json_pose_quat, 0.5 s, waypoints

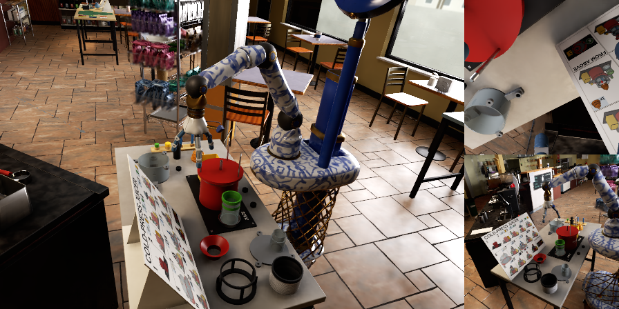R 534 148 291, -1 0 -100, 90 43 0, 142, tips 0 -82 147, 72 41 147, -71 41 146. Base. Camera 803 1134 878, -34 -80 -50, -94 34 9
{"arm": {"position": [0.534, 0.148, 0.291], "rotation": [0.003, -0.535, -0.845, 0.000], "gripper": 0.142, "thumb": [0.000, -0.082, 0.147], "index": [0.072, 0.041, 0.147], "middle": [-0.071, 0.041, 0.146]}, "base": [0.000, 0.000, 0.000]}

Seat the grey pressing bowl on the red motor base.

{"arm": {"position": [0.602, 0.018, 0.276], "rotation": [0.001, -0.659, -0.752, 0.000], "index": [0.071, 0.041, 0.147]}}
